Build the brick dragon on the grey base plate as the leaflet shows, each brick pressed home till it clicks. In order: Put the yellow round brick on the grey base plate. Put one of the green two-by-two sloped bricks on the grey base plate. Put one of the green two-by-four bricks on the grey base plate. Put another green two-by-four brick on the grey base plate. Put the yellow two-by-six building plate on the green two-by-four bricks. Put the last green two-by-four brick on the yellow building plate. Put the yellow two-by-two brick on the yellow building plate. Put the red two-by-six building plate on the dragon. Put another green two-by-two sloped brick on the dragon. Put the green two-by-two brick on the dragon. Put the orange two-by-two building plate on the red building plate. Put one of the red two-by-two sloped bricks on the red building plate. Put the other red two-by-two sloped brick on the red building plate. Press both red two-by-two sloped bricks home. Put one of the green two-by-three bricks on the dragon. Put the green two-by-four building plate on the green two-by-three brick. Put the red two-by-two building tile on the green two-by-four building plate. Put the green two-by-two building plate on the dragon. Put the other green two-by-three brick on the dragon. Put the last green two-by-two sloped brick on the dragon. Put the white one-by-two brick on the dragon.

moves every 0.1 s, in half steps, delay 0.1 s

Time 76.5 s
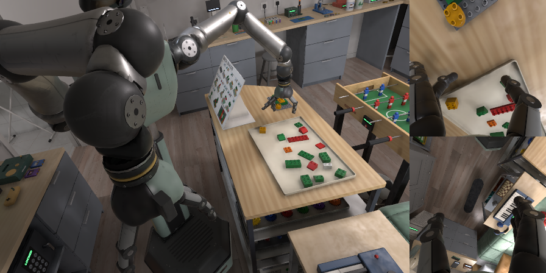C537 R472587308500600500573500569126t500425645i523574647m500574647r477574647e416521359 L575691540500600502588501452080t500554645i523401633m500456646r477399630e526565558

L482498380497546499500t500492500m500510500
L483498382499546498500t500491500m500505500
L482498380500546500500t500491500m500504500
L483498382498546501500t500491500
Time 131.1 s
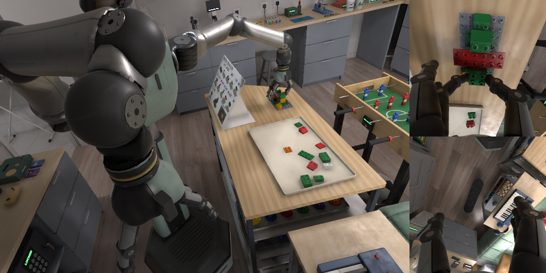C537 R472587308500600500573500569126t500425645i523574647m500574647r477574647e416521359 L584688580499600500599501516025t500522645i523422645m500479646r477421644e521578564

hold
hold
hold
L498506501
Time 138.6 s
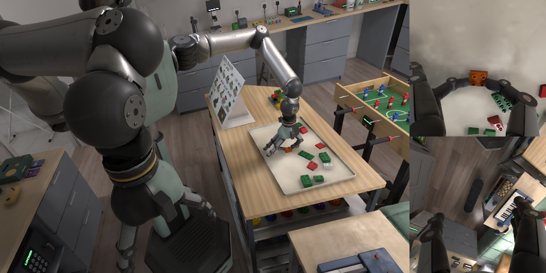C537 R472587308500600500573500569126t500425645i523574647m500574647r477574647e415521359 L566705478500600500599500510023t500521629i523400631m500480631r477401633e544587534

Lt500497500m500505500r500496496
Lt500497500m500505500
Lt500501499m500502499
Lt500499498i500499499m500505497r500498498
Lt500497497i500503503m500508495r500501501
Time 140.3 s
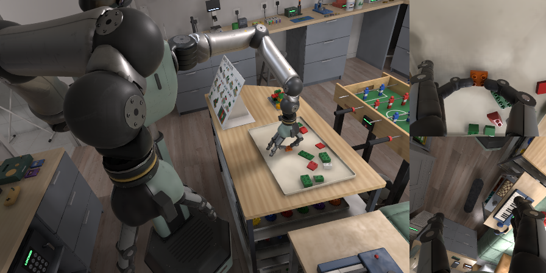C537 R472587308500600500573500569126t500425645i523574647m500574647r477574647e415521359 L566701478500600500599500510017t500520629i523414642m500485631r477416643e543586535

L506456554500498500500
L509464586
L513476606
L514482617500498500500
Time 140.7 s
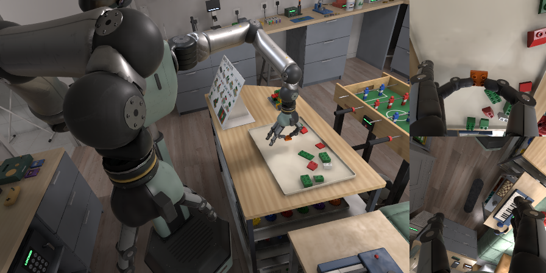C537 R472587308500600500573500569126t500425645i523574647m500574647r477574647e415521359 L567692489500600500599500511017t500520629i523415642m500485631r477416643e538582546

L514484617e446488560
L515484619500498500500e445494558
L516484616500498500500e449496545
L516482616500498500500e453494539
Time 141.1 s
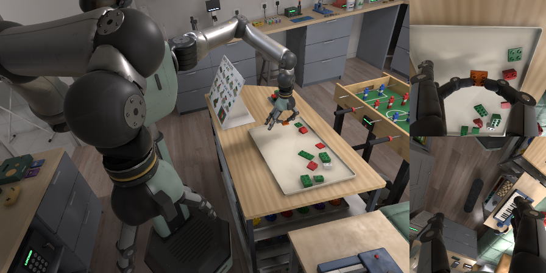C537 R472587308500600500573500569126t500425645i523574647m500574647r477574647e416521359 L571689518500600500599500513017t500520629i523415642m500485631r477416643e522579563

L514482617500498500500
L514482617
L515484619502498499500
L515484619
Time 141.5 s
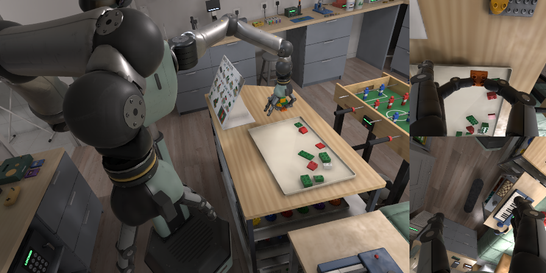C537 R472587308500600500573500569126t500425645i523574647m500574647r477574647e416521359 L575685541500600500599500514017t500520629i523415642m500485631r477416643e516578568

L516484616499498498500
L516486616e496500502
L514490612502498499500e507506496
L514494603502498499500
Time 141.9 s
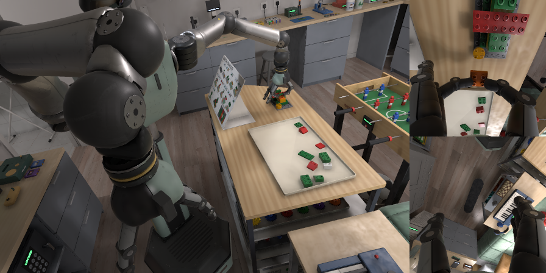C537 R472587308500600500573500569126t500425645i523574647m500574647r477574647e416521359 L579682570500600499599500515017t500520629i523415642m500485631r477416643e513577570

L512496591
L507506564502498499500
L503518539
L500518518
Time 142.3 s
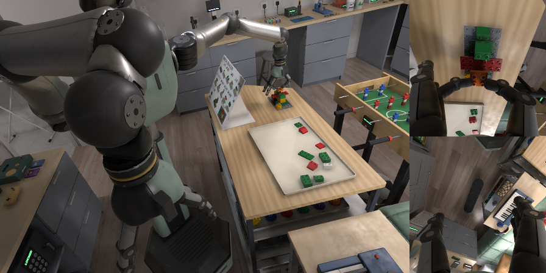C537 R472587308500600500573500569126t500425645i523574647m500574647r477574647e416521359 L581683587500600500599500516017t500520629i523415642m500485631r477416643e518578566

L498508505
hold
hold
L499504498
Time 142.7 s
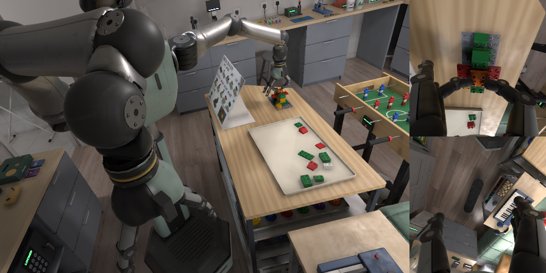C537 R472587308500600500573500569126t500425645i523574647m500574647r477574647e416521359 L581686589500600500599500516017t500520629i523415642m500485631r477416643e518578566

L499510498502500499500
L499512498
L497508499
hold
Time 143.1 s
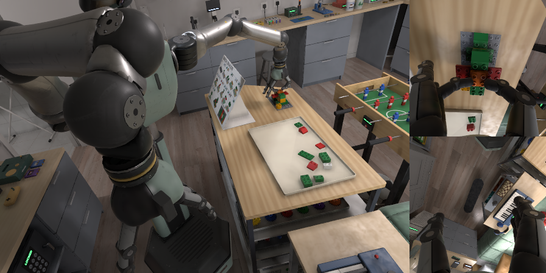C537 R472587308500600500573500569126t500425645i523574647m500574647r477574647e416521359 L582688588500600501599500516017t500520629i523415642m500485631r477416643e519579565

L496500500
hold
hold
L497502499
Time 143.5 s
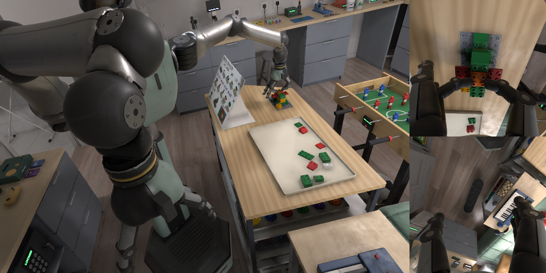C537 R472587308500600500573500569126t500425645i523574647m500574647r477574647e416521359 L582689588500600501599500516017t500520629i523415642m500485631r477416643e519579565

L499506498501500502500
L499506498
L497506499
hold
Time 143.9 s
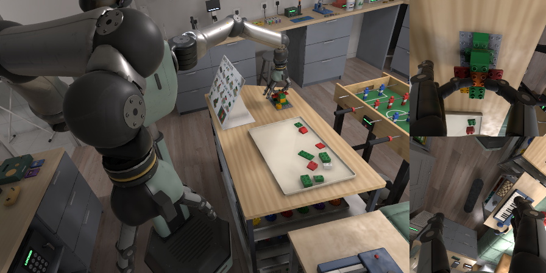C537 R472587308500600500573500569126t500425645i523574647m500574647r477574647e416521359 L582690588499600502599500516017t500520629i523415642m500485631r477416643e521579564

hold
hold
hold
L497506499499500498500
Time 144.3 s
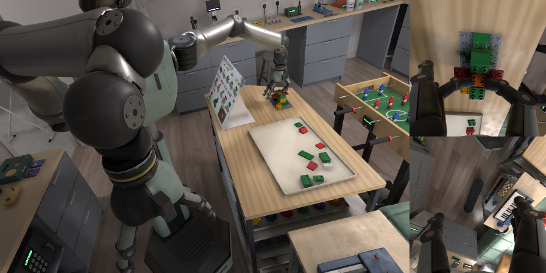C537 R472587308500600500573500569126t500425645i523574647m500574647r477574647e416521359 L582690588500600502599500516017t500520629i523415642m500485631r477416643e521579564

L497512499
L497514499
L497514499
hold
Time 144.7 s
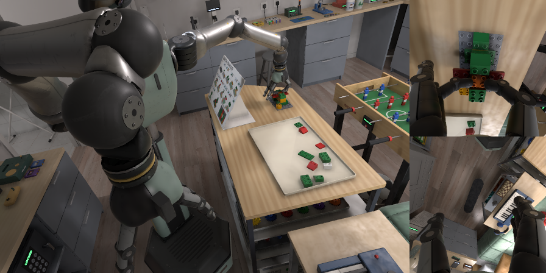C537 R472587308500600500573500569126t500425645i523574647m500574647r477574647e416521359 L582692588500600501599499516018t500520628i523415642m500485630r477416643e521580564

Lt500495499r500501500
L497502499
L497496499
Lm500509496r500503501
hold
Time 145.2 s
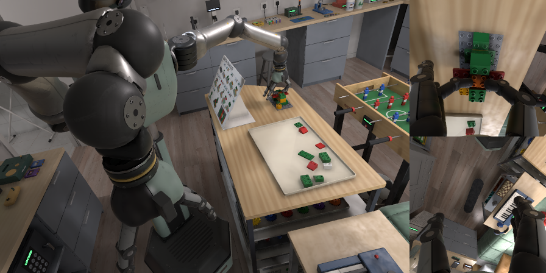C537 R472587308500600500573500569126t500425645i523574647m500574647r477574647e416521359 L582692588500600501599500516017t500520629i523415642m500485630r477417643e521580564

Lr500504502
hold
Lt500496499m500507497
L497496499t500499499m500502499r500499500
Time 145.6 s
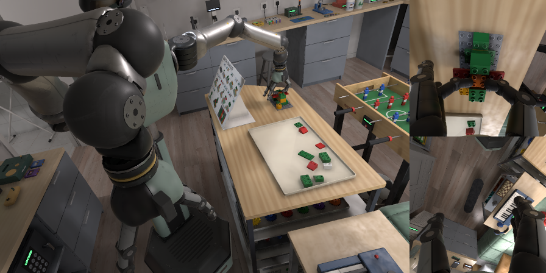C537 R472587308500600500573500569126t500425645i523574647m500574647r477574647e416521359 L582691588500600501599500516017t500520629i523415642m500485631r477421645e521580564

Lt500501500m500499500r500498499
hold
Lt500502500m500498500
Lt500503500i500495497m500496500r500493496
Lt500504500i500491494m500494500r500487492
Lt500502500i500488491r500486492
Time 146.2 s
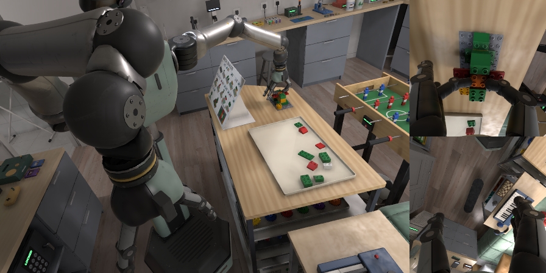C537 R472587308500600500573500569126t500425645i523574647m500574647r477574647e416521359 L582691588500600501599500516022t500522629i523412641m500482631r477417643e521580564

L497496499m500497500r500487491
L497488499r500489492
L496478500i500494495r500495495
L496472500i500496496r500496497
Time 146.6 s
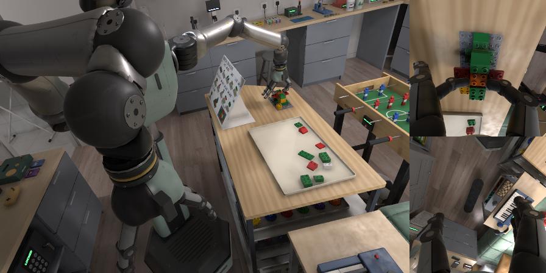C537 R472587308500600500573500569126t500425645i523574647m500574647r477574647e416521359 L582689588500600501599500516027t500523629i523406636m500479631r477401633e520579565

L497472499i500495496r500496496
L497482499
L497492499
Li500496497
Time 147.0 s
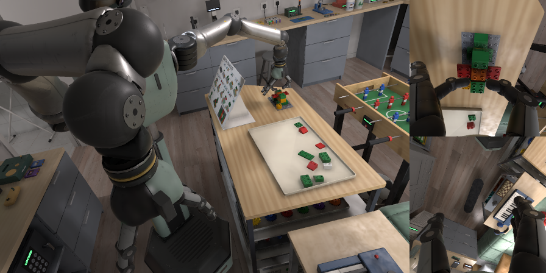C537 R472587308500600500573500569126t500425645i523574647m500574647r477574647e416521359 L582686588500600501599500516027t500523629i523404635m500479631r477398630e518578566

Li500496497
hold
Lt500506506i500498498m500494506
Lt500521515i500498498m500478515
Lt500540518i500497497m500459517
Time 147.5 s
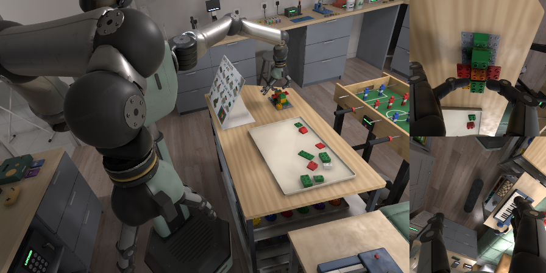C537 R472587308500600500573500569126t500425645i523574647m500574647r477574647e416521359 L582686588500600501599500516032t500526632i523401632m500476634r477398629e518578566

Lt500543512m500455510
hold
Lt500517499i500497498m500484498
Lt500510497
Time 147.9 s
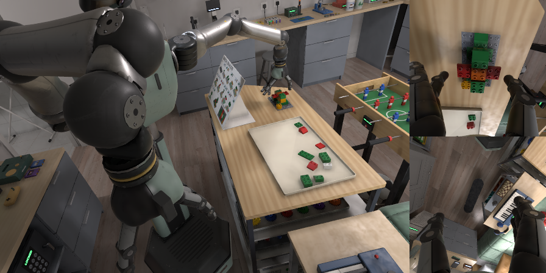C537 R472587308500600500573500569126t500425645i523574647m500574647r477574647e416521359 L582686588500600501599500516121t500568647i523401633m500429648r477398629e518578566

Li500496496
L497496499t500502499i500498498m500501500
L499486489t500497499m500505500
L500476475500498500500t500492500m500508500
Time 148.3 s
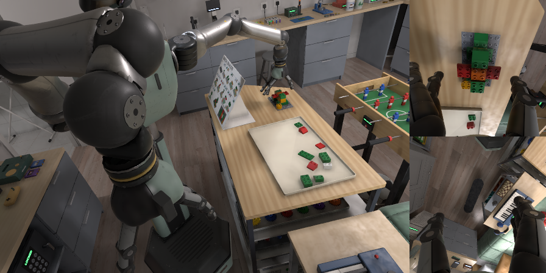C537 R472587308500600500573500569126t500425645i523574647m500574647r477574647e416521359 L582686588500600501599500516126t500574645i523398630m500427647r477398629e518578566

L503482458500496500500t500490500m500510500
L504492444500494500500t500490499m500510499e500508500
L506498438500492500500t500491499m500510499
L507500440498492501500t500493499m500510499
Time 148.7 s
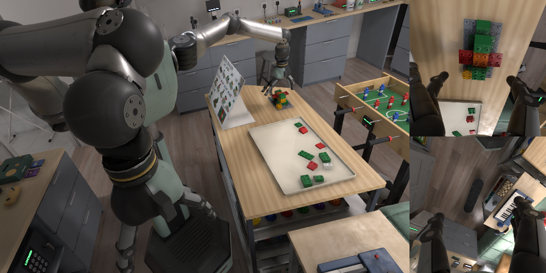C537 R472587308500600500573500569126t500425645i523574647m500574647r477574647e416521359 L583683578500600501598500520106t500563645i523398629m500440647r477398629e517578567

L507500440498494501500t500494500m500511500
L505502441500494500500t500494500m500511500
L504502439500494500500t500493500m500512500
L505504441499494498500t500492500m500512500
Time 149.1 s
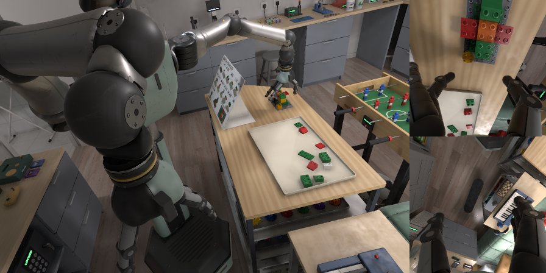C537 R472587308500600500573500569126t500425645i523574647m500574647r477574647e416521359 L585683564500600501597500525087t500556645i523398629m500452646r477398629e519578565

L505504441499494498500t500491500m500512500
L505506441500494500500t500491500m500510500
L507506440500494500500t500491500m500505500
L508506442500492500500t500491500m500504500
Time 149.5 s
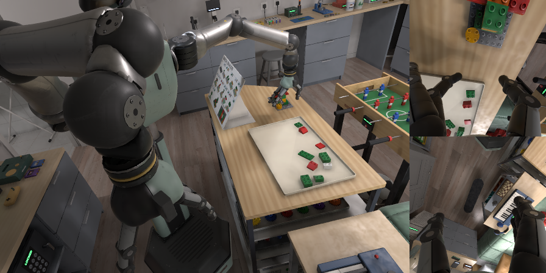C537 R472587308500600500573500569126t500425645i523574647m500574647r477574647e416521359 L587685551500600501596499530065t500548645i523398629m500465646r477398629e522579562

L505506441498492501500t500491500
L505506441498494501500t500491500
L505508441500494500500t500498500m500505500
L505506441500494500500t500491499i500504503m500516497r500503503
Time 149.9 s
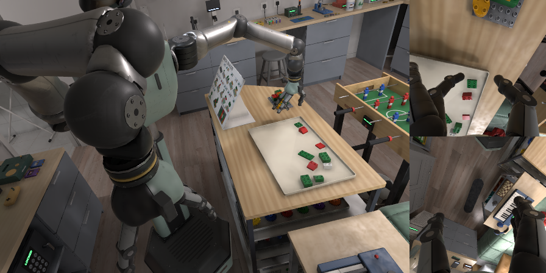C537 R472587308500600500573500569126t500425645i523574647m500574647r477574647e416521359 L589687538500600500594500535053t500538645i523398629m500467646r477398629e528580558

L505506441500494500500t500498500i500499500m500499500r500499500
L507506440500494500500t500496500m500501500r500500501
L505506441500494500500t500499500m500492501r500499499
L505506441499492498500
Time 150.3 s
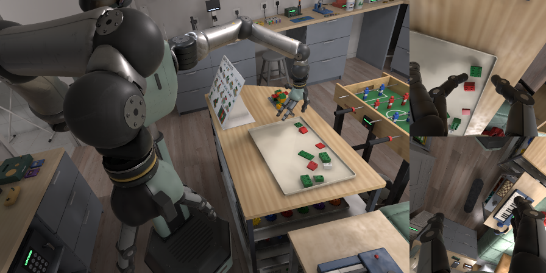C537 R472587308500600500573500569126t500425645i523574647m500574647r477574647e416521359 L591689525500600500592500539045t500535645i523398630m500472646r477398630e533581552

L507506440499492498500
L506508443500494500500
L503518453500496500500
L502528465500496500500
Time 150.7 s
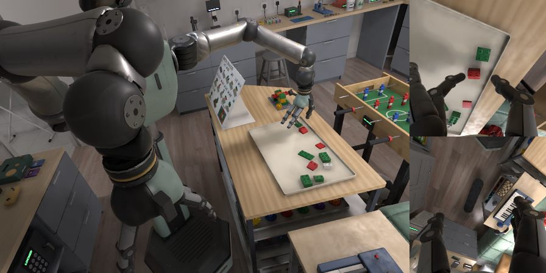C537 R472587308500600500573500569126t500425645i523574647m500574647r477574647e415521359 L593691514500600500590500544048t500534645i523398629m500469646r477397629e537582547

L501518484
L498504496
hold
hold
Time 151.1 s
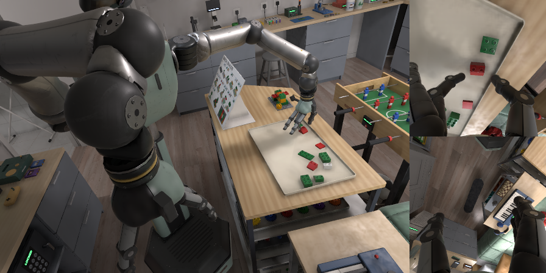C537 R472587308500600500573500569126t500425645i523574647m500574647r477574647e415521359 L594695509500600500589500545048t500534645i523398629m500468646r477397629e539584543

hold
hold
L497510499t500497500m500503500
L496520500t500493500m500506500
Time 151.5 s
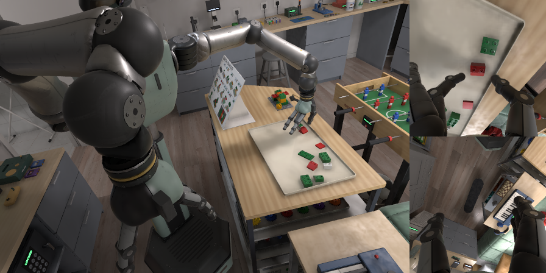C537 R472587308500600500573500569126t500425645i523574647m500574647r477574647e415521359 L594695509500600500589500545048t500534645i523398629m500468646r477397629e540584542

L496522500t500490500m500510500
L496518500t500488500m500511500
L497512499t500497499i500500501m500504499r500501501
L497506499t500489497i500504504m500515495r500504504
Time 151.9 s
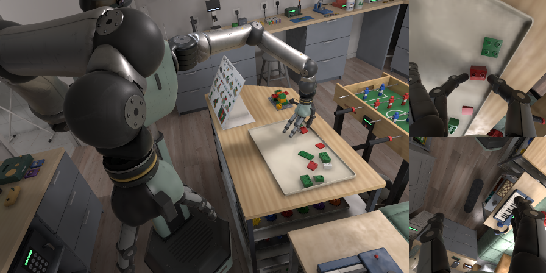C537 R472587308500600500573500569126t500425645i523574647m500574647r477574647e415521359 L593700509500600500589500545032t500526645i523398629m500477646r477397629e540585541

Lt500482493i500506505m500527488r500506505
Lt500476490i500508506m500534484r500506505
L498496501t500477491i500507506m500532485r500506505
L498492501i500506505m500532485r500506505
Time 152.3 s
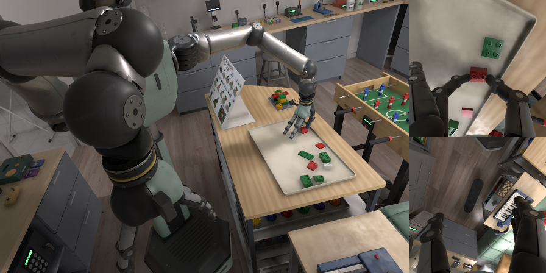C537 R472587308500600500573500569126t500425645i523574647m500574647r477574647e415521359 L593701509500600500589500545025t500523644i523403634m500480645r477402633e541586541

L498474501i500507504r500507505
L496456505500498500500i500507504
L490448532500484500500
L481452562500470500500i500507504r500504503
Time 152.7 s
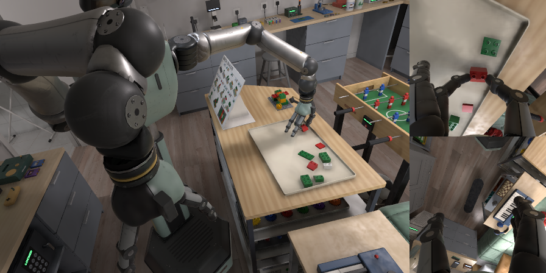C537 R472587308500600500573500569126t500425645i523574647m500574647r477574647e415521359 L593696509500600500589500546025t500523644i523411640m500480645r477410639e539584543

L474460588500458500500i500507504r500505503
L472468605500452500500
L471472612500448500500i500505503r500501500e448492557
L473474607500448500500i500504502r500501500e449500549
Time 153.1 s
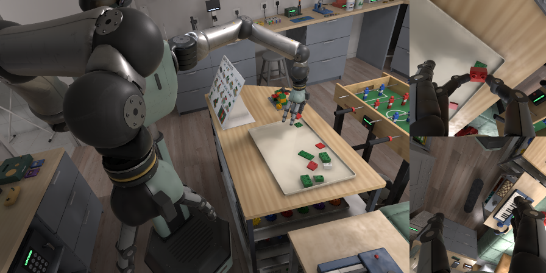C537 R472587308500600500573500569126t500425645i523574647m500574647r477574647e416521359 L588687530500600500569500573025t500523644i523418644m500480645r477415642e526579559

L471472608500448500500r500502501e446498547
L471472608500450500500i500501500r500504502e451494539
L468474612501448502500e453498531
L470476611501448502500i500501500r500503501e462500527
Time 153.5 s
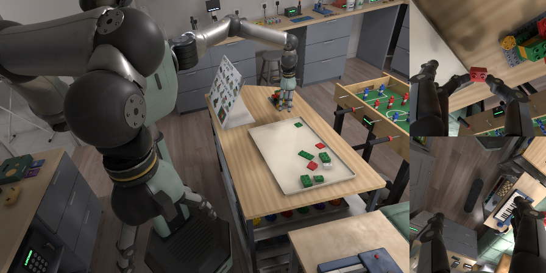C537 R472587308500600500573500569126t500425645i523574647m500574647r477574647e416521359 L582682554500600500535500594025t500523644i523422645m500480645r477417643e514579569

L473484607500450500500r500503501e469500523
L474490604500452500500e476492515
L476494592500458500500r500503501e487488509
L480500574502466499500e493492504
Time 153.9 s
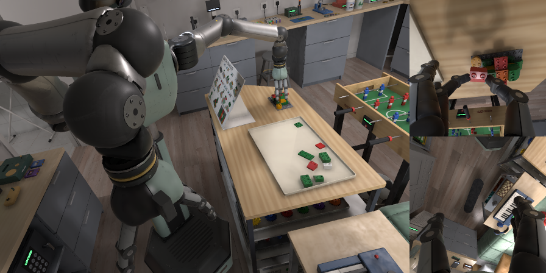C537 R472587308500600500573500569126t500425645i523574647m500574647r477574647e416521359 L576679578500600499498501600025t500523644i523423645m500480645r477421644e508577572

L486512546502478499500
L491520525502488499500
L496514509
hold
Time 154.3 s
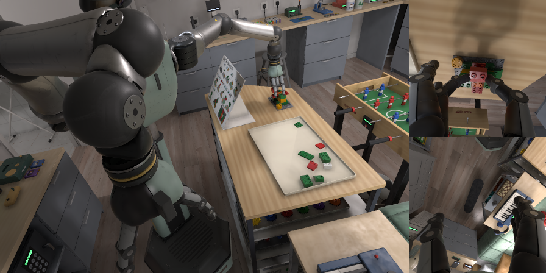C537 R472587308500600500573500569126t500425645i523574647m500574647r477574647e416521359 L574681587500600500484500599025t500523644i523423645m500480645r477422645e508578573

hold
hold
L497498499
hold
L499500498498500501500
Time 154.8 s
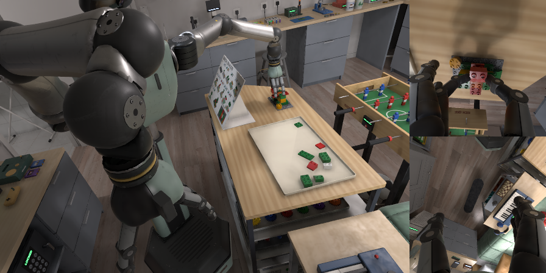C537 R472587308500600500573500569126t500425645i523574647m500574647r477574647e416521359 L574682587500600500484500599025t500523644i523423645m500480645r477422645e508578573

L501502497
L502508499
L500520500
L498522501
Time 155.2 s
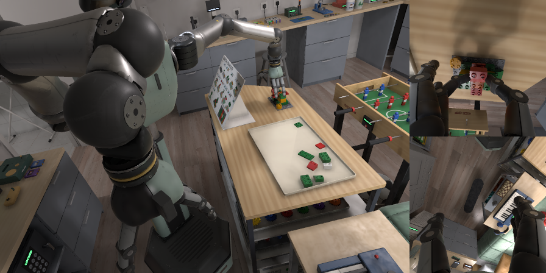C537 R472587308500600500573500569126t500425645i523574647m500574647r477574647e416521359 L575683587500600500484500599025t500523644i523423645m500480645r477422645e509578572

L498514501499500498500
L498506501
L497504499
hold
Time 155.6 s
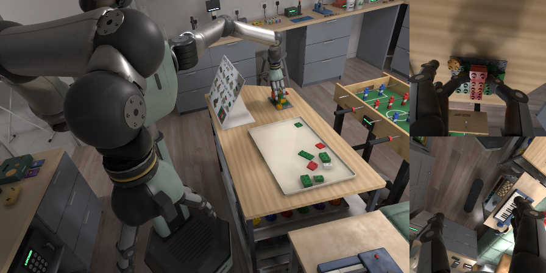C537 R472587308500600500573500569126t500425645i523574647m500574647r477574647e416521359 L575687587500600499484501599025t500523644i523423645m500480645r477422645e510579571

L498500501
hold
hold
hold
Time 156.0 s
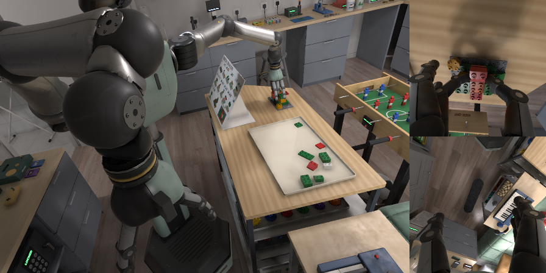C537 R472587308500600500573500569126t500425645i523574647m500574647r477574647e416521359 L575687587500600499484501599025t500523644i523423645m500480645r477422645e511579571

Lt500483494m500525490
L497498499t500494498m500509497
Lt500501500m500500501
Lm500499500
Lt500501500
Lm500500499
Lt500503500m500498500
Lt500507500i500492496m500492500r500492496
Lt500510501i500484491m500489501r500486493
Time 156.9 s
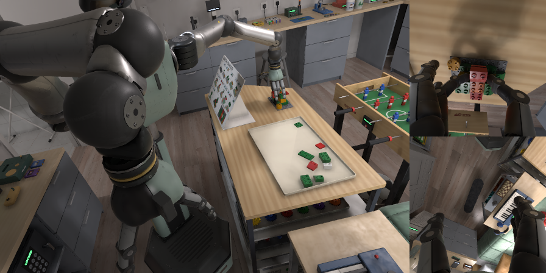C537 R472587308500600500573500569126t500425645i523574647m500574647r477574647e416521359 L575687587500600499484501599031t500526644i523423645m500477645r477422645e510579571

Lt500508501i500483491m500492501r500482490
Lt500504501i500484490r500484490
Li500489492r500489491
Li500493494r500493494
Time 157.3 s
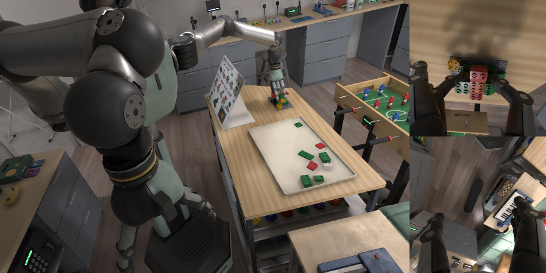C537 R472587308500600500573500569126t500425645i523574647m500574647r477574647e416521359 L575687587500600499484501599048t500534645i523403634m500468646r477403634e510579571

hold
L497492499i500497497r500496496
L498472496i500497497
L497454486500498500500
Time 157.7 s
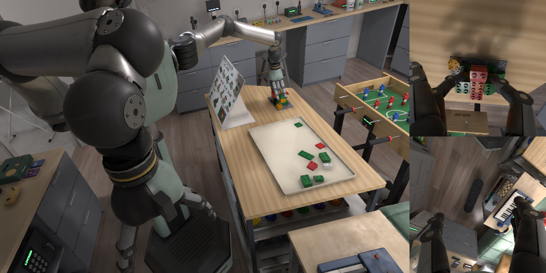C537 R472587308500600500573500569126t500425645i523574647m500574647r477574647e416521359 L575686586500600499484501599048t500534645i523400632m500468646r477402633e510579572

L499460446500494500500i500496496
L501478407500490500500
L504492383501488502500r500496496e509514495
L507500376501488502500
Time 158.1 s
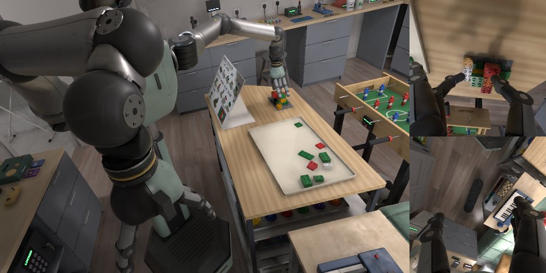C537 R472587308500600500573500569126t500425645i523574647m500574647r477574647e416521359 L575679572501600500478501598048t500534645i523400631m500468646r477402633e508578573

L507504376500488500500
L504506374500486500500
L502506375500486500500r500496496
L504506374498488501500
